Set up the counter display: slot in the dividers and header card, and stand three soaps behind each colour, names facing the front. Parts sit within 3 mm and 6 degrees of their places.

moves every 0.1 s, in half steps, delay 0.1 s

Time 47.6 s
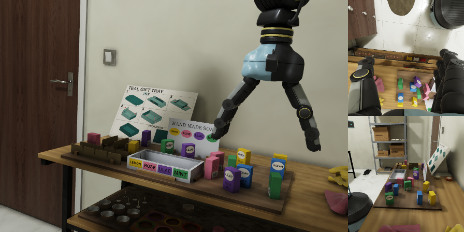C509 R547532404501600500408501538152t500408676i530590678m500590678r470590678e477374382

hold
B504500498
B513500494
B527500487
B541499481
B553499475
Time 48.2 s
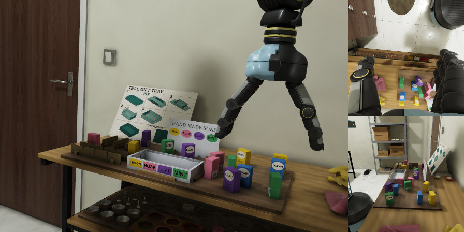C509 R550532406501600500408501540152t500408676i530590678m500590678r470590678e479374385

R501500499 B561498472
B566498470
B568498468
B566498470
B561498472
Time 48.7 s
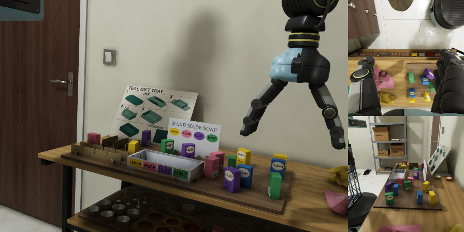C509 R566532415500600500413501550152t500408676i530590678m500590678r470590678e493374400

R499500499 B553499476
B542499482
R499500501 B529500487
B515500493
R497498500
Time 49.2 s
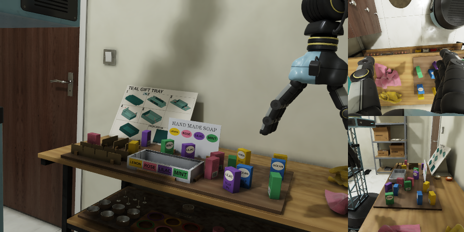C509 R577532421500600500417500555152t500408676i530590678m500590678r470590678e505374412

hold
hold
hold
hold
hold
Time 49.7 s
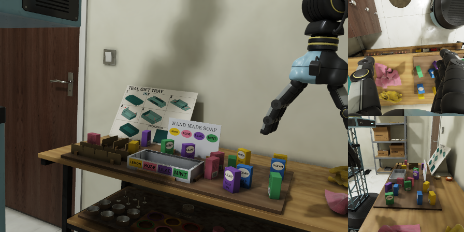C509 R578532421500600500417500556152t500408676i530590678m500590678r470590678e505374413

R487500510t500501500i500499500m500499500r500499500
R472500526500502500500t500504500i500496500m500496500r500496500
R447502548500506500500t500507500i500493500m500493500r500493500
R427502566500512500500t500510500i500491500m500491500r500491500
R409506581501520501500t500510499i500490499m500490499r500490499
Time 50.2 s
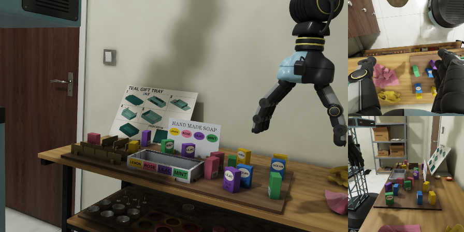C509 R568533429501600500419500559144t500415676i530582679m500582679r470582679e503369419

R400506590501528501500t500509499i500490499m500490499r500490499
R395508593500532503500t500507500i500490500m500490500r500490500
R395506593501534504500t500506500i500490500m500490500r500490500
R395508593503536503500t500506500i500489500m500489500r500489500
R396508591503536503500t500507500i500488500m500488500r500488500
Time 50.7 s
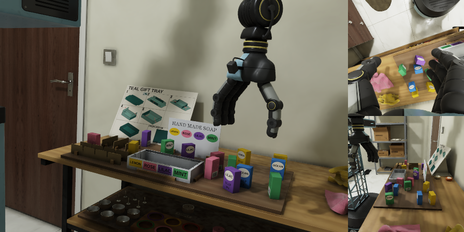C509 R543535452500600501438499579116t500426676i530566678m500566678r470566678e499360438

R396508594503534503500t500508499i500488500m500488500r500488500
R396506594503534503500t500509499i500489500m500489500r500489500
R395508593503536503500t500509500i500489500m500489500r500489500
R395508593501536501500t500509500i500489500m500489500r500489500
R395508593501534501500t500510500i500488500m500488500r500488500
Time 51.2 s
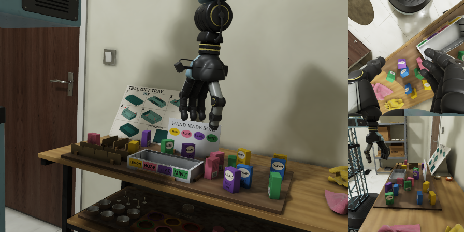C509 R517537475500600504466496594088t500438676i530549678m500549678r470549678e493356461

R393508594503534503500t500511500i500488500m500488500r500488500
R393508591504534501500t500511500i500488500m500488500r500488500
R396508591504536501500t500510500i500488500m500488500r500488500
R395508593503536500500t500511500i500488500m500488500r500488500
R393508594503534500500t500511500i500489500m500488500r500488500
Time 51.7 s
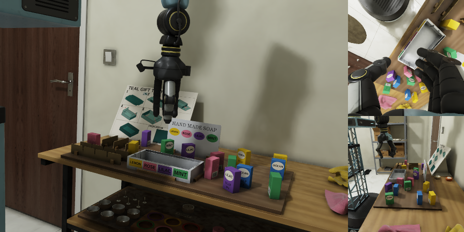C509 R493539496500600506493494600058t500451676i530533678m500533678r470533678e486355479

R393508594503534500500t500512500i500489500m500489500r500489500e455506582
R395508593503534500500t500512500i500494500m500495500r500495500e454510578
R393508594504536501500t500512500i500495500m500495500r500495500e448510581
R392506595504536501500t500512500i500496500m500496500r500496500e440510584
R393506594503534500500t500512500m500496500r500496500e434512581
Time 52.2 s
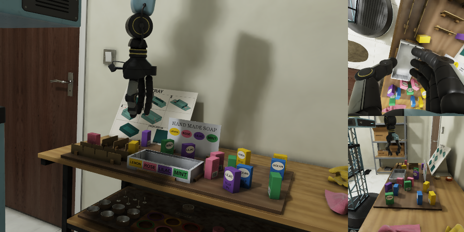C509 R467541520503600508524492597030t500468676i530521678m500521678r470521678e473357501

R396508591503532500500t500502500i500499500m500499500r500499500e426512578
R403508584503524500500t500503498i500497499m500497499r500497499e421512574
R413506577503516500500t500502500i500499500m500499500r500499500e420510564
R434504556t500505500e437506547
R458504537e456506530
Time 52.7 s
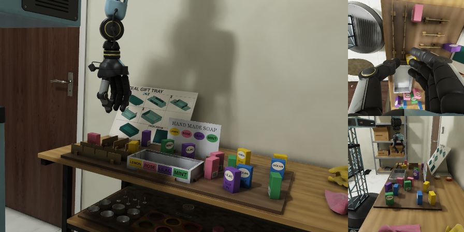C509 R443543541505599509544490589018t500475675i530517678m500517678r470517678e453359521

R480502517500500500500t500504500e482504513
Rt500502499i500498499m500499499r500499499e497502503
Rt500501500i500499500m500501500r500501500
Rt500501500i500501500m500501500r500501500
Ri500501500
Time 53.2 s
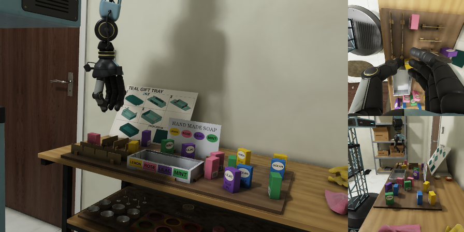C509 R439543544505599509544490589015t500479675i530517678m500517678r470517678e447360525

R500502500
R500512500e503512500
R500526500e501526499
R500542500e501542499
R500552500e504552501
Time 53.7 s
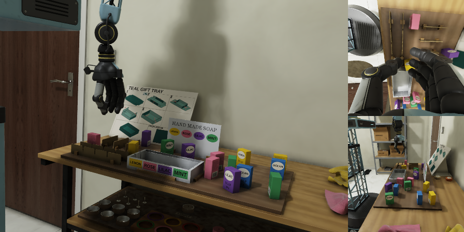C509 R439548544505599509544490589015t500480675i530518678m500518678r470518678e448365525

R500558500e510558504
R500552500e506554503
R500546500e503546500
R500542500e499542499
R500546500e503546500
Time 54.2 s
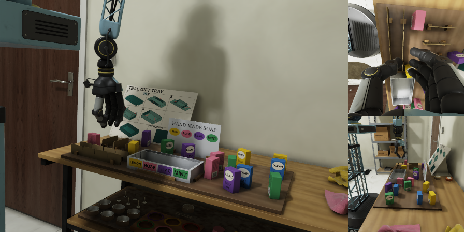C509 R439560544505599509544490589015t500480675i530518678m500518678r470518678e449376526

R500546500e503546500
R500544500e500544500
R501542499e499542499
R501542499e499542499
R500542500e499542499
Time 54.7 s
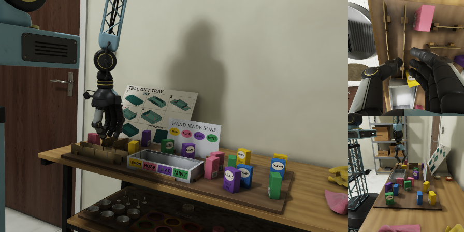C509 R439572544505599509544490589015t500480675i530518678m500518678r470518678e449389526

R500538500e494538497
R500528500e487528496
R500514500e490514496
Re496504499
hold
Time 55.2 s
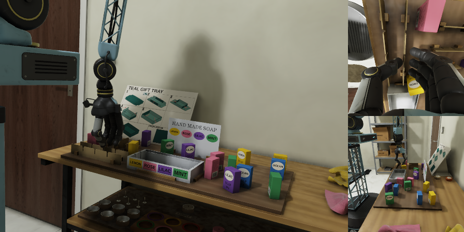C509 R439578544505599509544490589015t500480675i530518678m500518678r470518678e447395525

hold
R500502500
hold
R501506499
R500518497
R501530496
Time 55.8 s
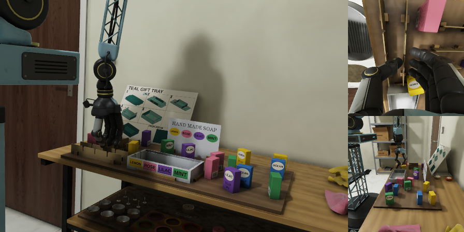C509 R440578544505599509544490589015t500480675i530518678m500518678r470518678e448395525

R501534496
R503528497
R500516497
hold
hold
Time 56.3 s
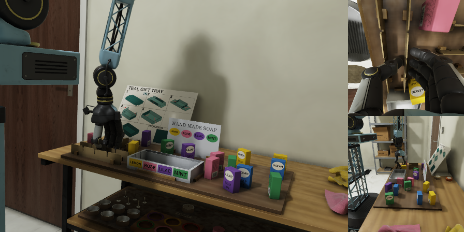C509 R440585544505599509544490589015t500480675i530518678m500518678r470518678e454403527

R501500499
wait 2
Rt500502500i500498500m500498500r500498500
Rt500504500i500496500m500496500r500496500
Rm500496500r500496500
Rt500504500i500496500m500495500r500495500
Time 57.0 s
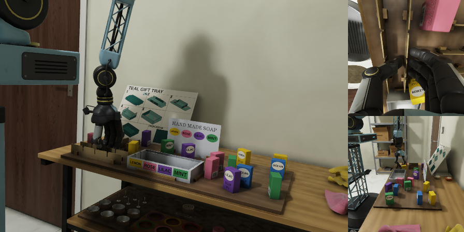C509 R440585543505599509544490589012t500481675i530516678m500516678r470516678e455403527

Rt500504500i500496500m500495500r500495500
Rt500504500i500496500m500495500r500495500
Rt500504500i500496500m500495500r500495500
Rt500504500i500496500m500496500r500496500
Rt500502499i500500499m500499499r500499499
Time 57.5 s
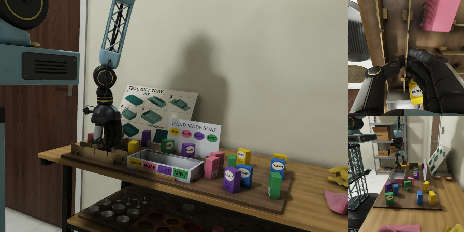C509 R440585543505599509544490589000t500486676i530510678m500510678r470510678e455403527

Rt500506497i500498499m500497498r500497498
Rt500510495i500496498m500495497r500495497
hold
R500494500t500510496i500495498m500494498r500494498
R500478500
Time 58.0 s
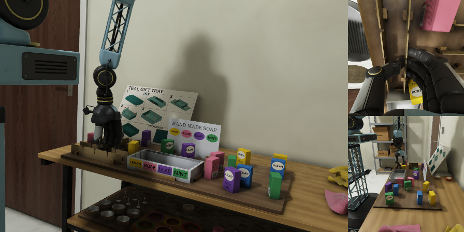C509 R440585543505599509544490589000t500488675i530509677m500509678r470509678e455403527

R501454499
R501424499e450424459
R515410490e446410444
R552420470
R590446451
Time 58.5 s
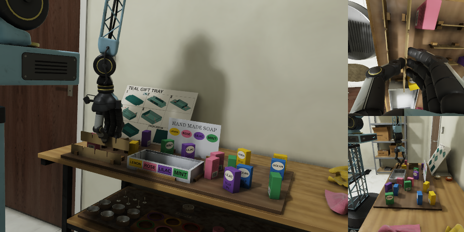C509 R441572543505599509544490589000t500488675i530509677m500509678r470509678e446389520

R613480437e549478442
R621502431e579500446
R621512428e587510446
R618510431e583510441
R617510430500502500500e579512437
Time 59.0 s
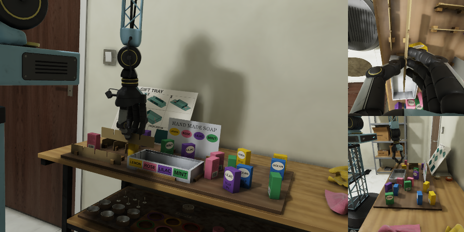C509 R467566528505599509544490589000t500488675i530509677m500509678r470509678e458383505

R617510430
R611510436
R596510446
R569512461
R541514476
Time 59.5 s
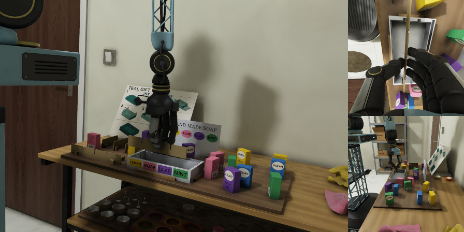C509 R494568511504600509545490589000t500488675i530509677m500509678r470509678e475386490

R515510490
hold
hold
hold
hold
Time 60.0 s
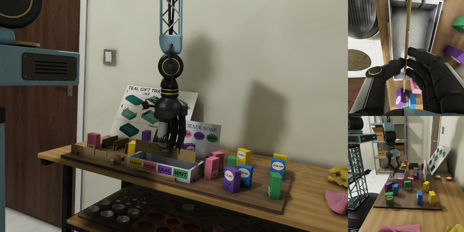C509 R499570508505600509545490589000t500488675i530509677m500509678r470509678e479389487

R499506501503498503500
R499512501503496506500
R500518500
R499518501
R500512500501500501500
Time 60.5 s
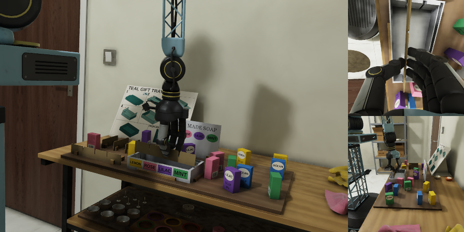C509 R499573508502599510544490589000t500488675i530509677m500509678r470509678e482390485

R506504494
R507502496499500499500
R500504500499500496500
R497506503497500494500
R496506499497500494500
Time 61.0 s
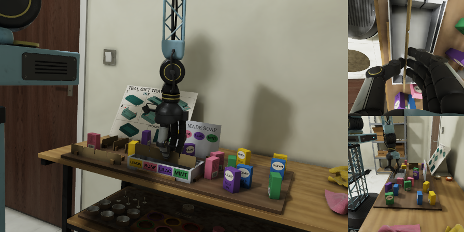C509 R500574508503599510543490590000t500488675i530509677m500509678r470509678e484392485

R496504501
R494506503
R499510501
R500518500
R500524500
